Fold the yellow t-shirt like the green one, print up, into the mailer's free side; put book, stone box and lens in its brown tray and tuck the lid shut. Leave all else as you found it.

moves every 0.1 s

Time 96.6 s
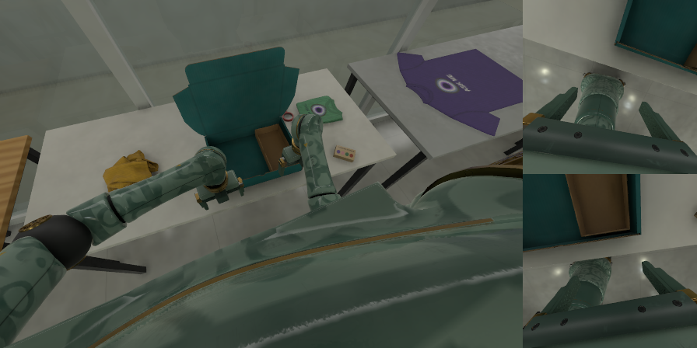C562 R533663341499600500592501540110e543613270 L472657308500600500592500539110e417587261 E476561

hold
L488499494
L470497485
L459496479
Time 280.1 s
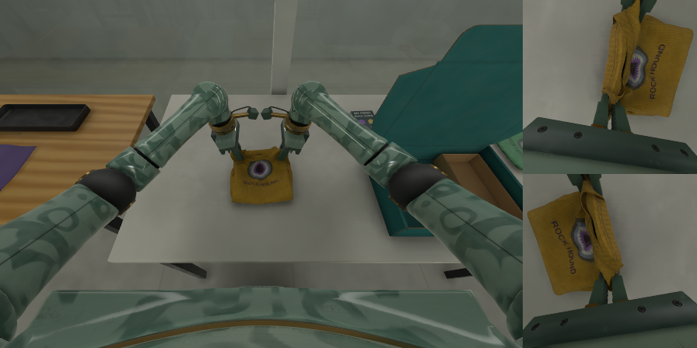C558 R516631346476597495499505600008e574584291 L486631346524597495499496400007e429586290 E500557

R500481494504501500500 L499481494504499500500
R501482494503501500500 L500482494503499500500
R500489497 L500489496502500500500
R500497499501500500500
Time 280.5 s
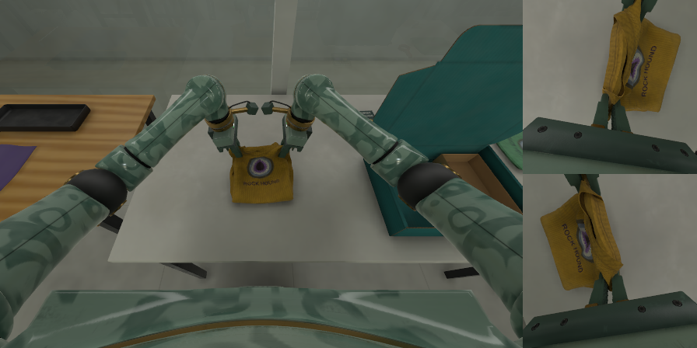C558 R516624344476597500501501600008e578583291 L486624344524597501500501400007e425585290 E500557

hold
hold
R500499500
hold
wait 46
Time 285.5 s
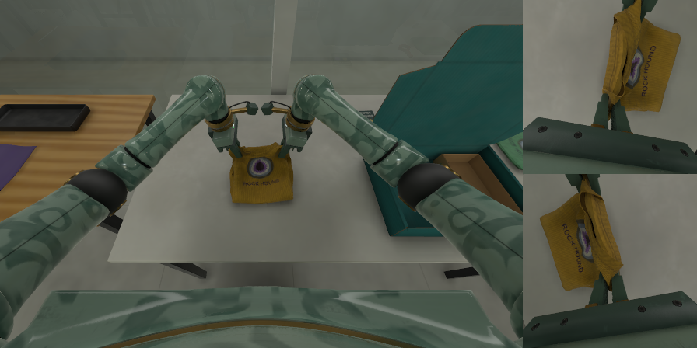C558 R516624344476597500500500600008e578583291 L486625344524597500500500400007e425585289 E500557

R500489492501500501500 L500489492501500500500
R500479484502500501500 L501479484502500499500
R500476481502500501500 L501475481502500498500
R500476481502500502500 L500476481501500498500
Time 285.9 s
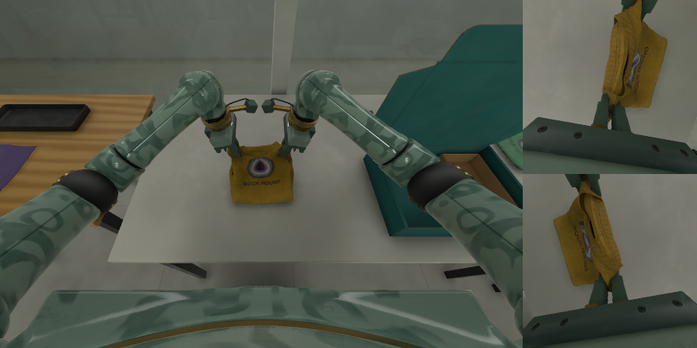C558 R516619339475597502500498600008e583582290 L486619339525597503500503400007e420584289 E500557

R500476482502500502500 L500476482501500498500
R500476482502500502500 L501476482502501498500
R500476481502500502500 L501476481502501499500
R499476481501499502500 L501476481502500499500e490492501
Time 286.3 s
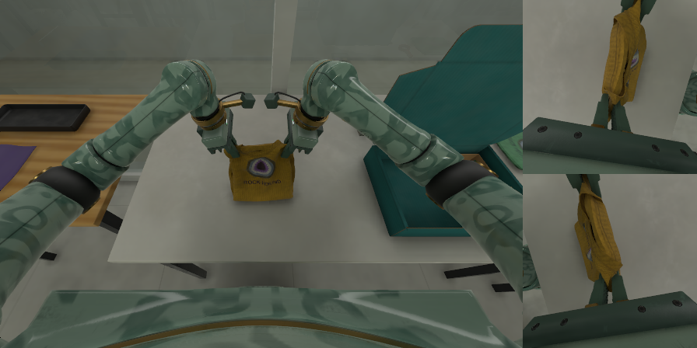C558 R516607330472596506501494600008e589579290 L486607330528596506500506400007e414581289 E500557

R500476481501499502500 L501475481502500498500e490492501
R500474480502500502500 L500474480502501497500e488489502
R500473479503500502500 L500473479502501497500e488487503
R500473479503500503500 L500473479502500498500e489485503
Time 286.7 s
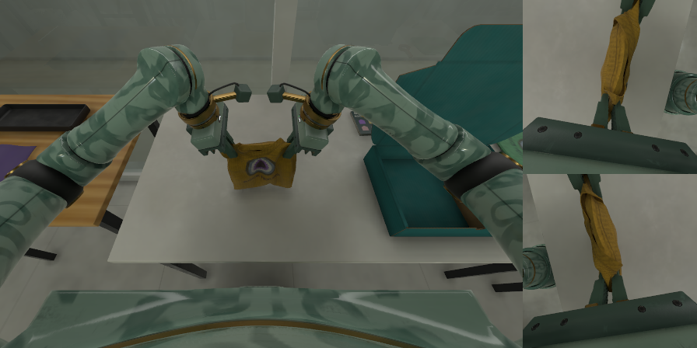C558 R516596322469595510500490599008e594573291 L486596322531595509500510400007e409576289 E500557

R500474479502499503500 L501474479502500498500e491484504
R500474480502499502500 L501474479502500498500e491484504
R499474480502500502500 L500474480502501498500
R499473480502500502500 L500473480502501497500
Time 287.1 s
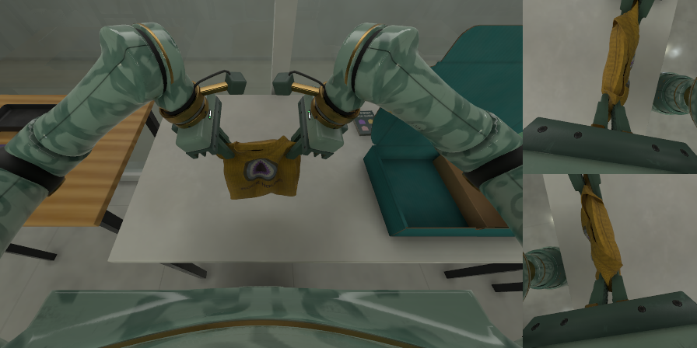C558 R516585313466593513500486599008e598566292 L486585313534593513500514401007e405569291 E500557

R500474479502499502500e505484504 L501473479502500497500
R500476481502499502500 L501475481503500498500
R500485488501500502500 L500485488
hold
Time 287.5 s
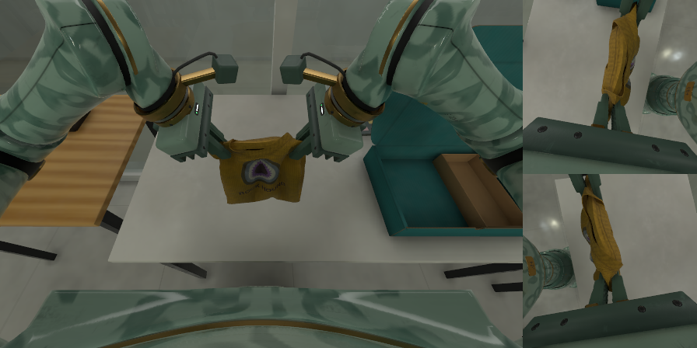C558 R516575306463591516500483599008e600560294 L486575306537592517500518402007e403561293 E500557

R500500500500500500500
hold
hold
hold
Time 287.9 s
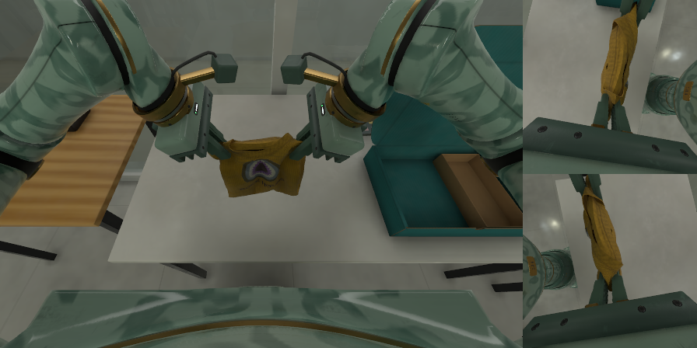C558 R516575305463591516500483599008e600560294 L486575305537592516500517401007e403561293 E500557

R500499500
hold
hold
hold
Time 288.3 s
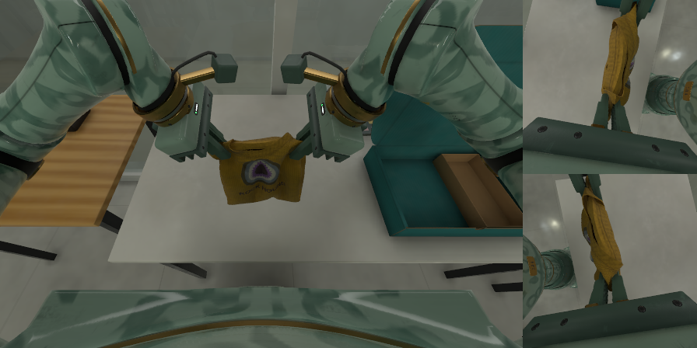C558 R516575305463592516500483599008e600560294 L486575305537592516500517401007e403561293 E500557

hold
hold
hold
hold
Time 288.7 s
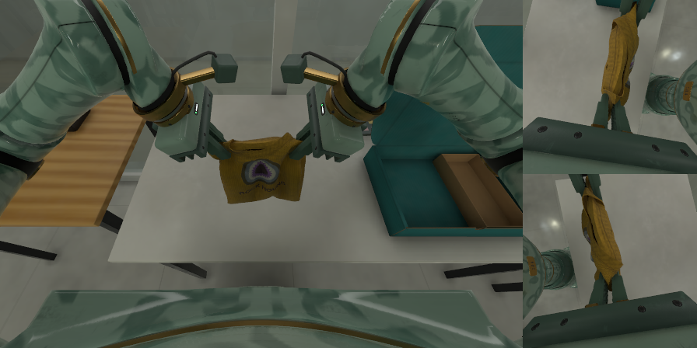C558 R516575306463591516500483599008e600560294 L486575305537592516500517401007e403561293 E500557

hold
hold
hold
hold
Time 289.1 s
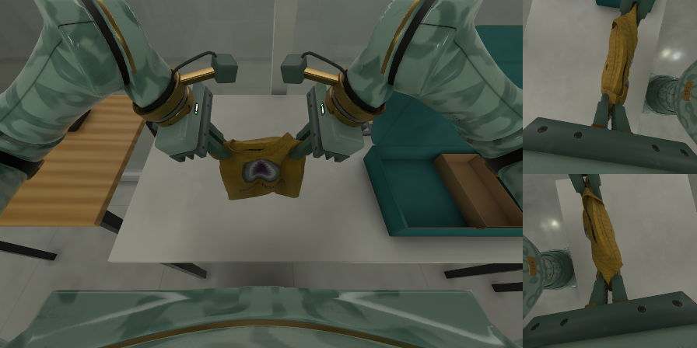C558 R516575306463591516500483599008e600560294 L486575305537592516500517401007e403561293 E500557

hold
hold
hold
hold
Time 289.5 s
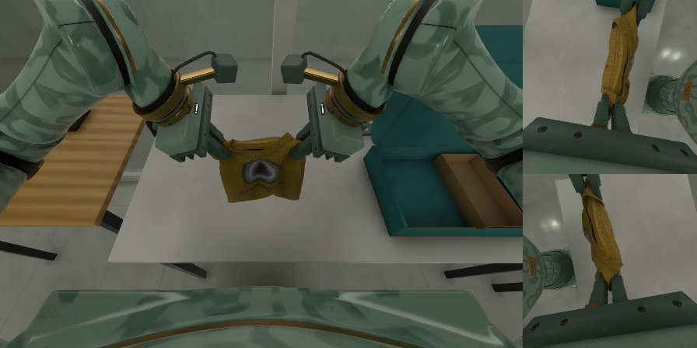C558 R516575306463591516500483599008e600560294 L486575305537592516500517401007e403561293 E500557

hold
hold
hold
hold
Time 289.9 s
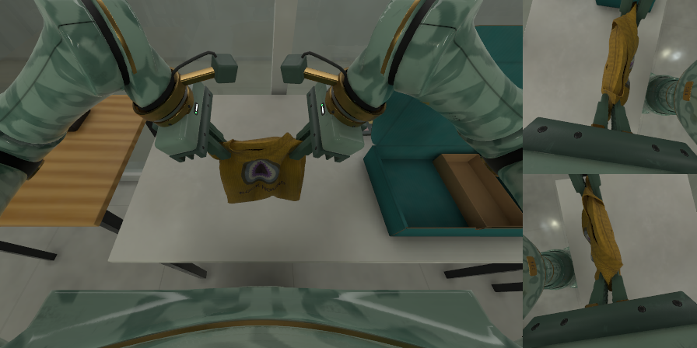C558 R516575306463591516500483599008e600560294 L486575305537592516500517401007e403561293 E500557

hold
hold
hold
hold
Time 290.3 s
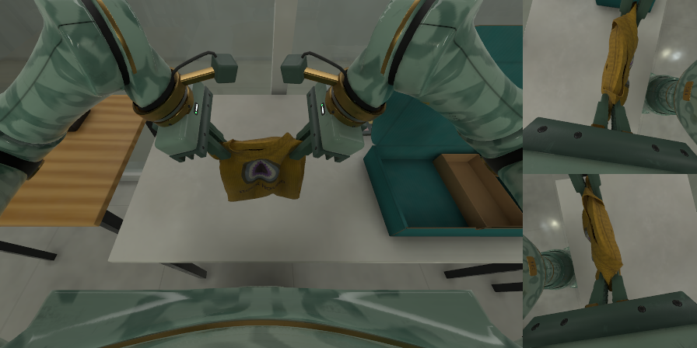C558 R516575306463591516500483599008e600560294 L486575305537592516500517401007e403561293 E500557

hold
hold
hold
hold
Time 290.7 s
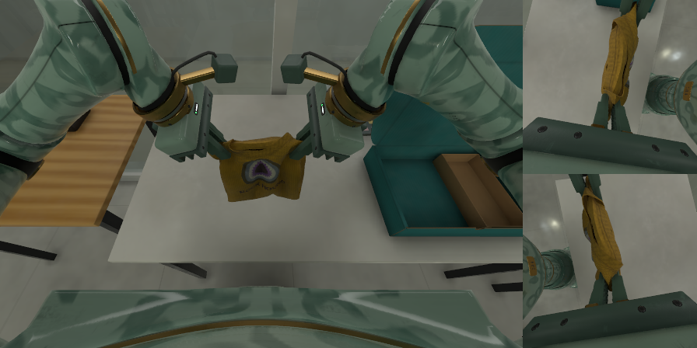C558 R516575306463591516500483599008e600560294 L486575305537592516500517401007e403561293 E500557

hold
hold
hold
hold
B500498500
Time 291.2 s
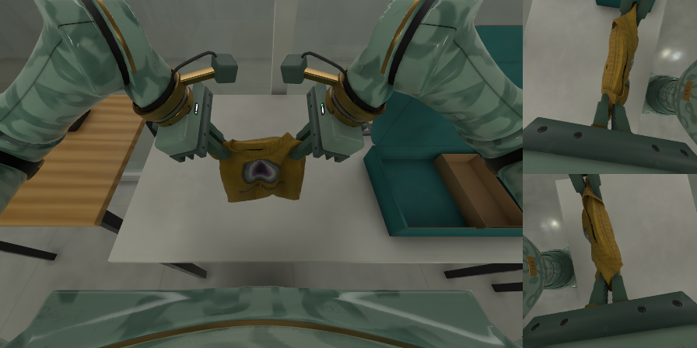C558 R516575306463591516500483599008e600560294 L486575305537592516500517401007e403561293 E500557

B500494500
B500487500
B500480500
B500474500
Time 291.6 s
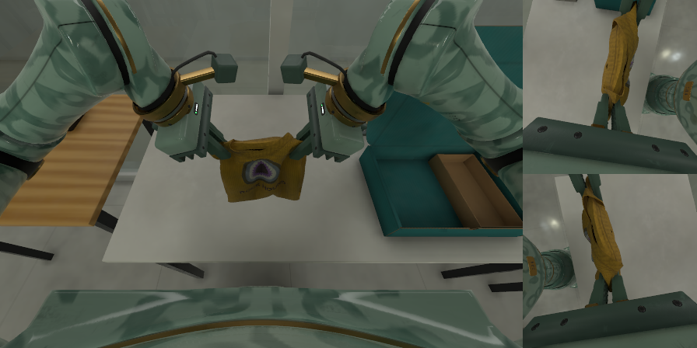C558 R516575306463592516500483599008e601560294 L486575305537592516500517401007e403561293 E500557

B500469500
B500464499
B500459499
B500454500
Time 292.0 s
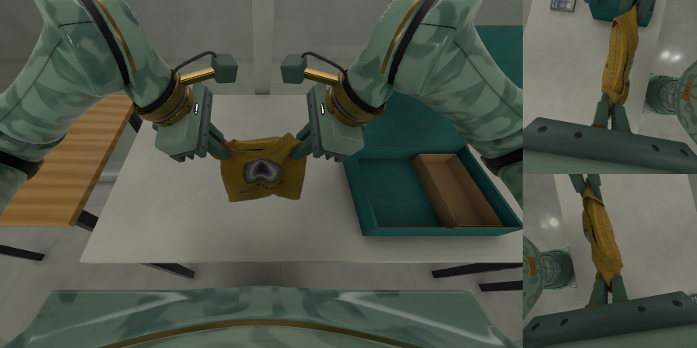C558 R516575306463592516500483599008e603560294 L486575305537592516500517401007e405561293 E500557

B500450500
B500446499
B500444499
B500442500
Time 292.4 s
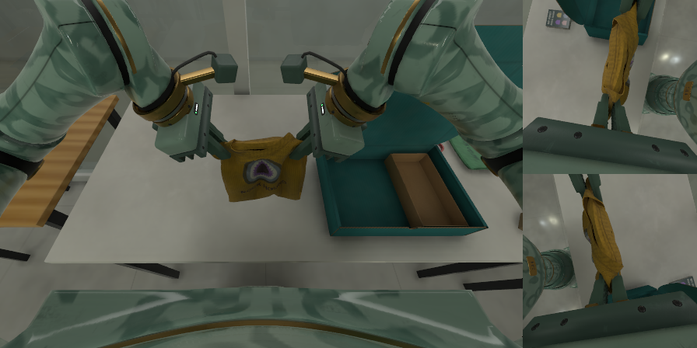C558 R516575306463592516500483599008e600560294 L486575305537592516500517401007e403561293 E500557

B500441500
B500440499
B500440499
B500441500
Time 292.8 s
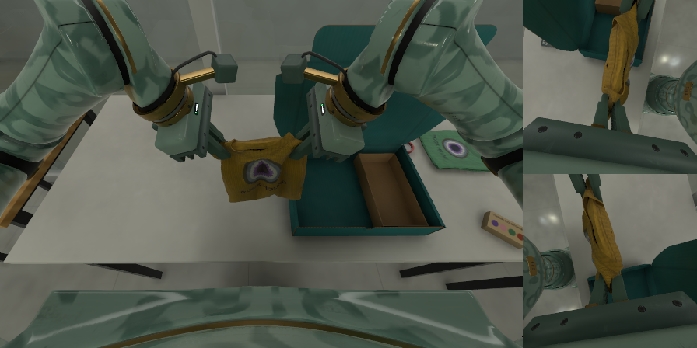C558 R516575306463591516500483599008e600560294 L486575305537592516500517401007e403561293 E500557

B500443500
B500445499
B500448499
B500451500
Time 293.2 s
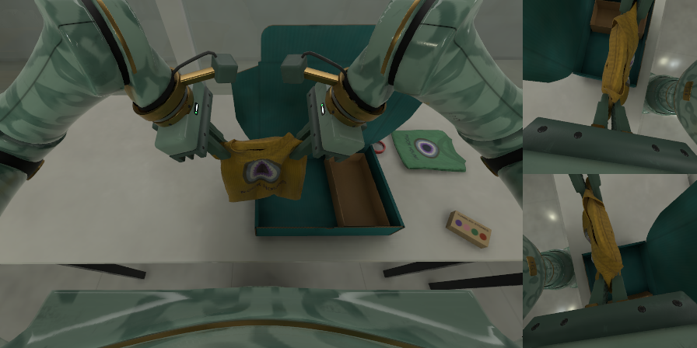C558 R516575306463591516500483599008e600560294 L486575305537592516500517401007e402561293 E500557

B500455500
B500460500
B500466499
B500471499
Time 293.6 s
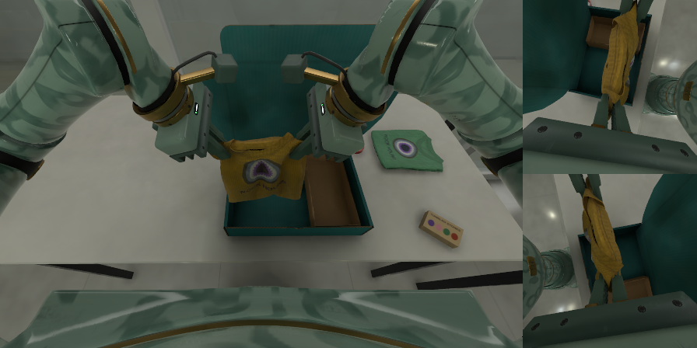C558 R516575306463591516500483599008e600560294 L486575305537592516500517401007e402561293 E500557

B500476500
B500483500
B500489500
hold
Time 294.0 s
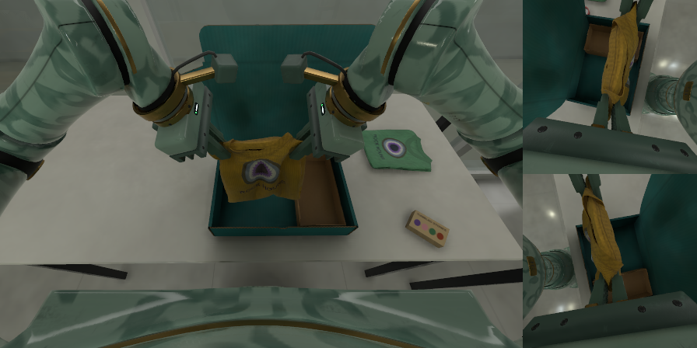C558 R516575306463591516500483599008e600560294 L486575305537592516500517401007e402561293 E500557

hold
hold
hold
hold
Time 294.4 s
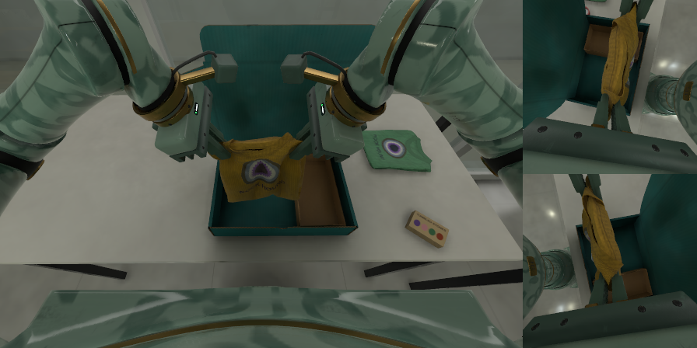C558 R516575306463592516500483599008e600560294 L486575305537592516500517401007e403561293 E500557

R496503492499500499500 L496503492499500501500
R492507485 L492507485498500502500
R490508483499500498500 L490508482
R491509483498500498500 L492509483498499502500
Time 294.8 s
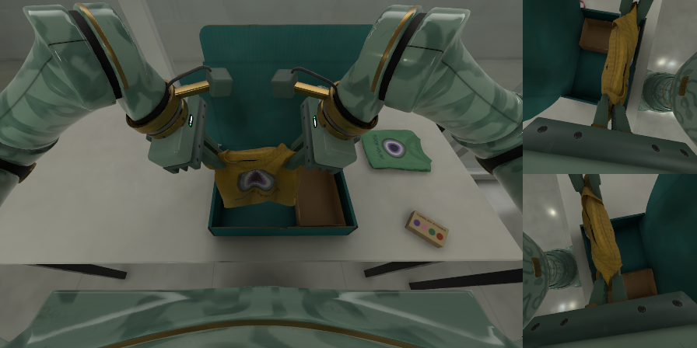C558 R514577302464592515500484599008e598559295 L484577301535592514500515401007e400561291 E500557

R495516488498500498500 L495516488498499502500
R499524494498500498500 L498524494498500502500e500519492
R500527496498500498500e497523493 L500527496498500502500e503523492
R500528497498500498500e497523491 L500528497499500503500e503521491
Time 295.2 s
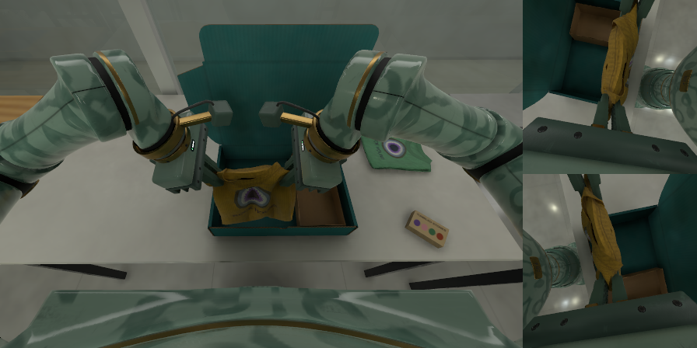C558 R512587297468594512500488599008e596565294 L482587297532594512501512401007e399568288 E500557

R500527497499500498500e498521490 L500528496499500503500
R500526497499500498500e498519490 L500526497499500502500
R500520503499500498500e498515493 L500520504499500502500
R500513510 L500513510
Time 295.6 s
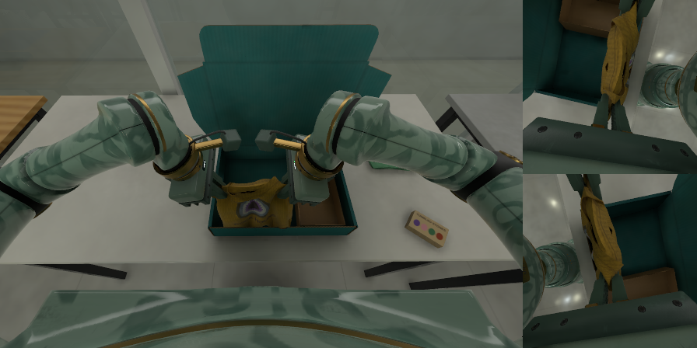C558 R512599297471595510499490599008e595574290 L482599297529595510500510401007e400576284 E500557

R501510513500500499500 L500509513
R501509513501500499500 L499509513501500501500
R500508514501500499500 L499509514
R500508515502501499500 L500508515501499501500
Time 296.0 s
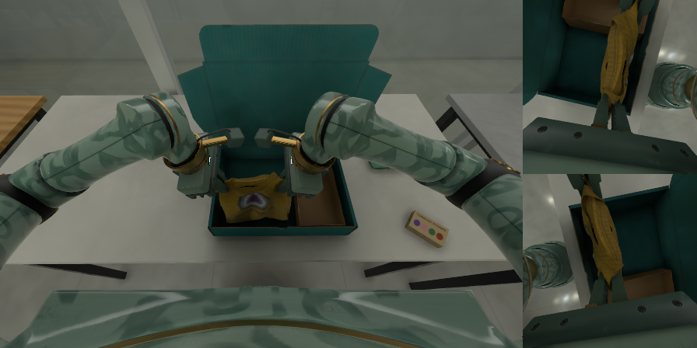C558 R512603303472596510499489599008e594577289 L482603303528596510500511401007e401579283 E500557

R500507516502501499500 L500507516502499501500
R500507517502500499500 L500507516502500501500
R500508516 L500507517502500501500
R500508516502500499500e495509496 L499508517502500501500e506509497
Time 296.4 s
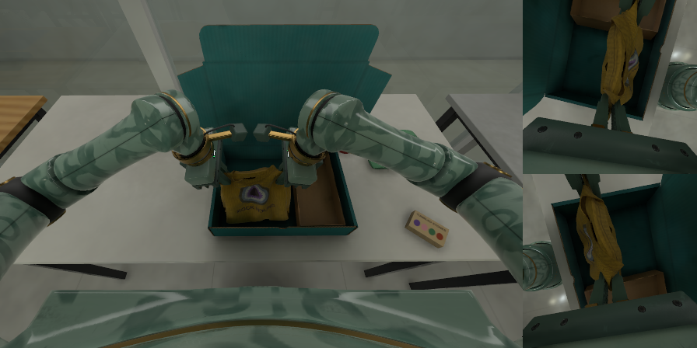C558 R512607311474596512499487599008e593579288 L482607310526596512500513401007e403581283 E500557

R500510515 L499510516502500501500
R500512515502500499500 L500512514
R500513515502500499500 L500513514502500500500
R500513515502501500500 L499514515503500501500
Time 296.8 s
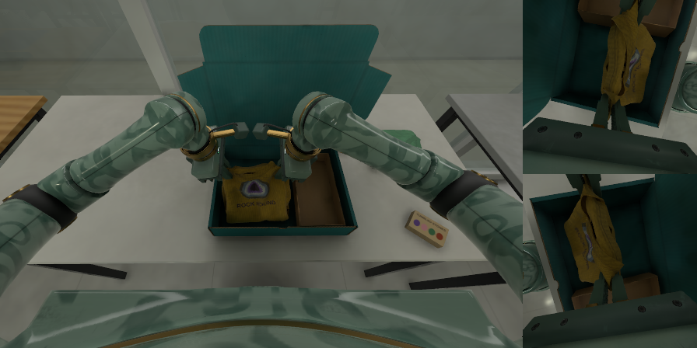C558 R512612318475596514499485599008e590583286 L482612317525596514500515401007e406585281 E500557

R500513514502501500500 L499514514
R500513513502500499500 L500513514502499500500
R500514512502500499500 L500513512502499500500
R500515510502500500500 L500515510502500500500
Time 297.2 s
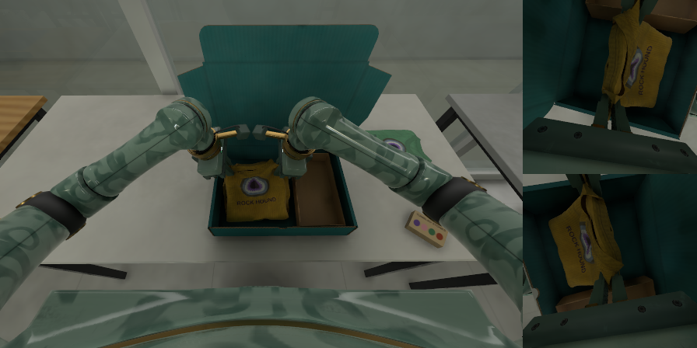C558 R512618324476596516499483599008e588586285 L482618324524596517501517401007e408588279 E500557

R501515509502500500500 L500515509502500500500
R500515508502500500500 L500515508502500500500
R500515509502500500500 L499515509502500500500
R500515508502500500500 L499516509502500500500e506510493
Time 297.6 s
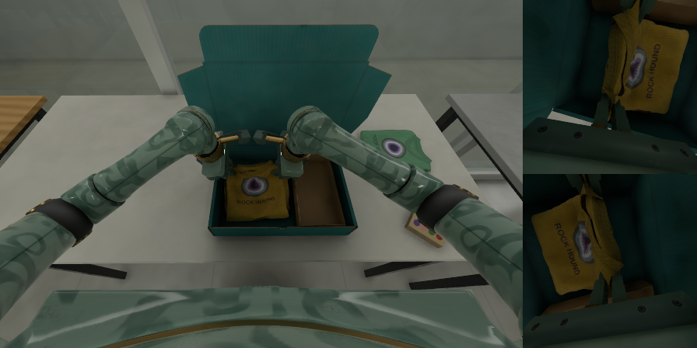C558 R512625328476595519499480598008e587589283 L482625328524595519500519402007e410592277 E500557

R500514506 L500514506
R500512503 L500512503
R500511502e497507494 L500511502
R500512502 L500512502
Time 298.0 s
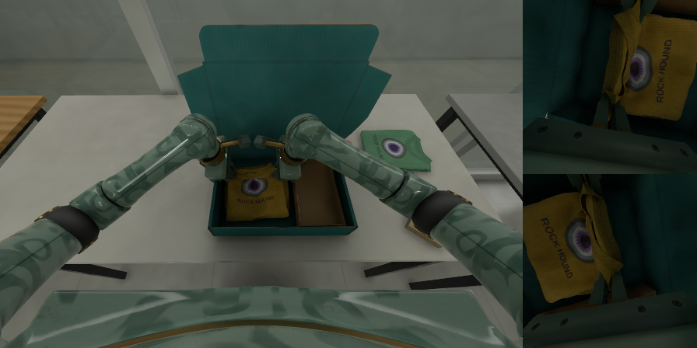C558 R512631330476595520499480598008e585592281 L482631330524595520500520402007e412594275 E500557

R500512502 L500512502
R500511502 L500511502
R500506501 L500506501
hold
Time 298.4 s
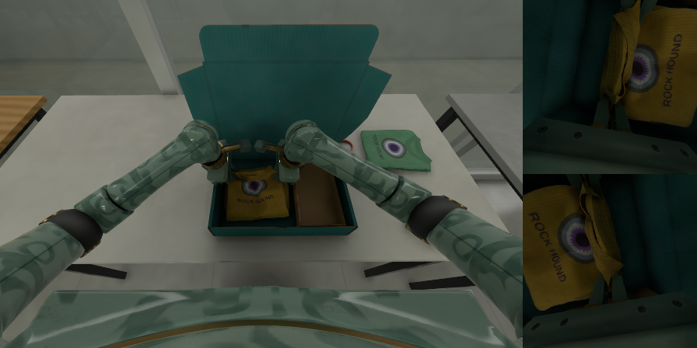C558 R512636331476595520499480598008e584593279 L482636331524595520500520402007e413596274 E500557

hold
hold
R500502501501501498500 L499502500501499503500
R500503502501501497505 L499503502501499504506
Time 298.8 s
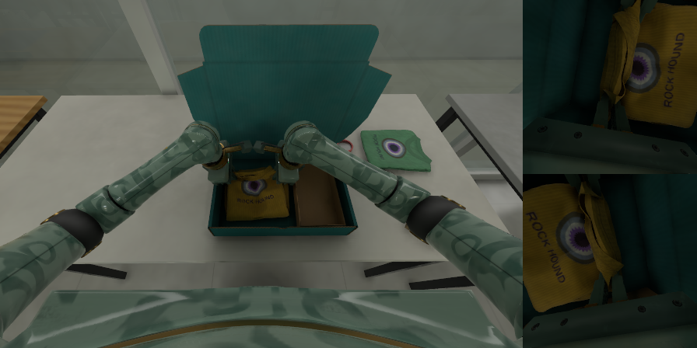C558 R512636331477595520500479598008e584594279 L482636331523595520501521402007e413596274 E500557

R500502503 L499502504501499503500
R500500505501500499512 L499501505501500501516
R500499506 L500499505501500500500
R500499505501500500514 L500499505502500500513
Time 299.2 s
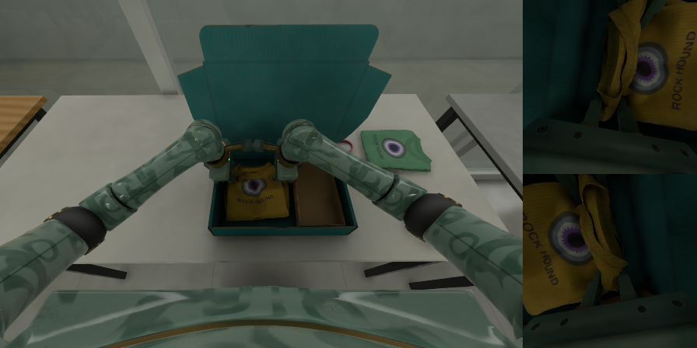C558 R512637334479595522499478597038e583593280 L481637334520595522501522403038e415596275 E500557

R500499505 L500499505
R500499505501500500513 L500499505501500500513
R500499505502500500500 L500499505501500500500
R500499505 L500499505501500500500
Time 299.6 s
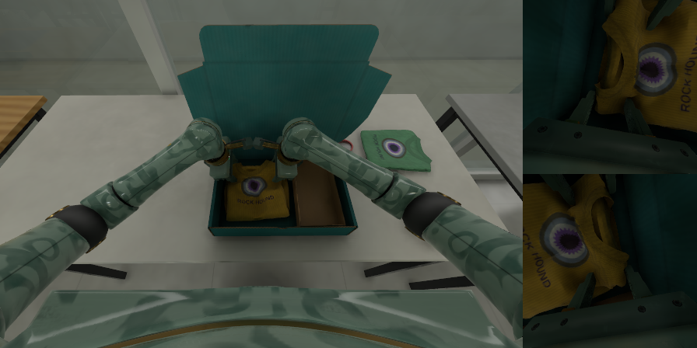C558 R512637336479595524499476597053e582593281 L481637336520595524500524403052e415595276 E500557

R501499506501500500500 L499498506502500500500
R501498507501500500500 L498498507
R502498507502500500500 L497499508501500500500
R502497507 L498498507501500500500
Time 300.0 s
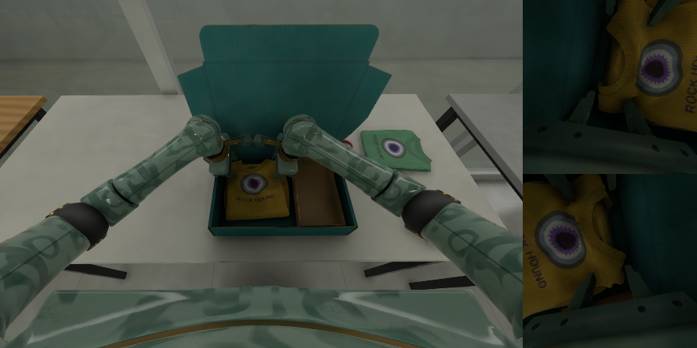C558 R512636339479594525499474597053e582592282 L480636339520595525500526403052e415595277 E500557

R502492502 L499492502
R501487497 L500486497
R500484495 L500483495
R500483495 L500483495
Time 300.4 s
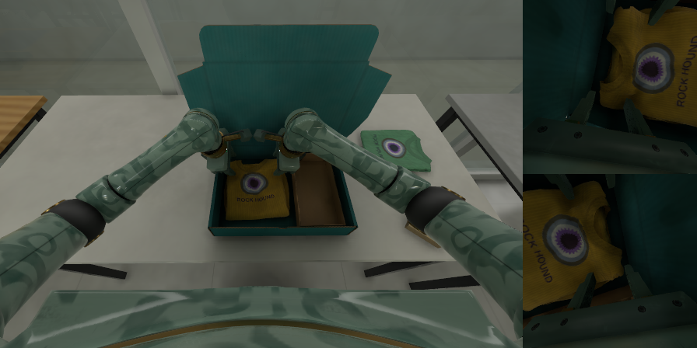C558 R513631339479594526500474596052e583591283 L480631338520594526500526404052e414593278 E500557

R500484495 L500484495
R501483495 L499483494
R507479490500500501500 L493479490500500499500
R514474485 L487474485
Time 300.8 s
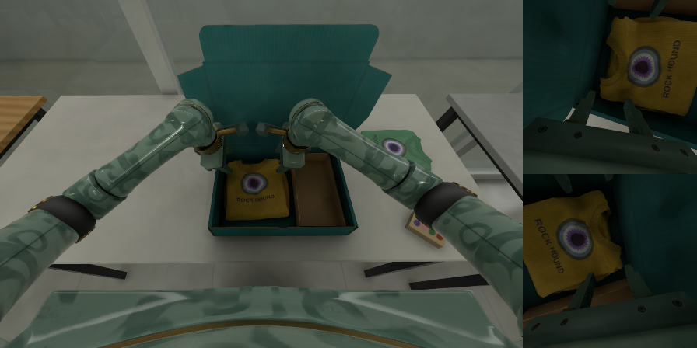C558 R515622335478594526500473596052e586588284 L478622335521594526501527404052e411591279 E500557

R517471482500500501500 L484471482500500499500
R517471483 L483471482500501499500e478489496
R517472483499499502500 L483472483499501498500
R516474484 L484474484
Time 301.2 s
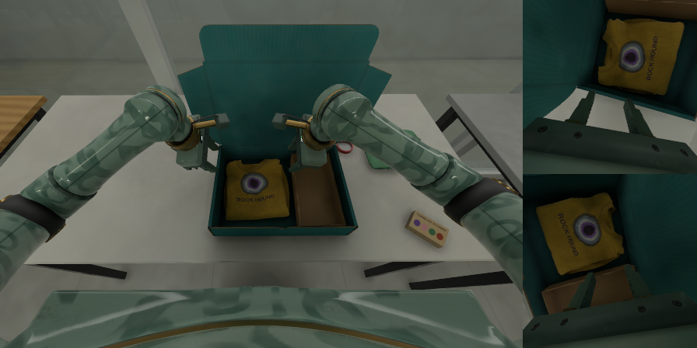C558 R523609327476594526500473596052e596583283 L471609327523594526501527404052e401585277 E500557

R510484490 L490484490
L497495496
R501500500
hold
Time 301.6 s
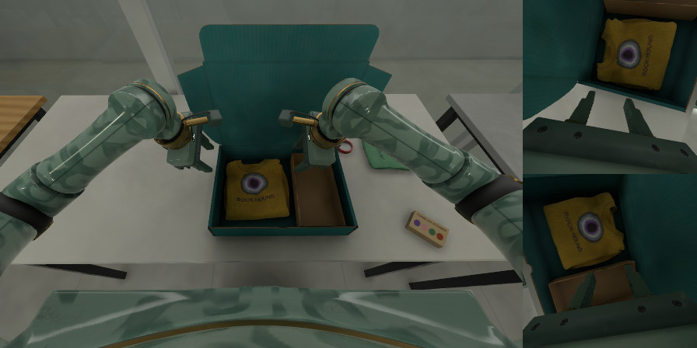C558 R524607326476594525500474597052e599580283 L469607325523594526501526403052e398582277 E500557

L497500499500501500508
L480502496498503503500
L462504493495506506507
L454505492494508507500e475488483
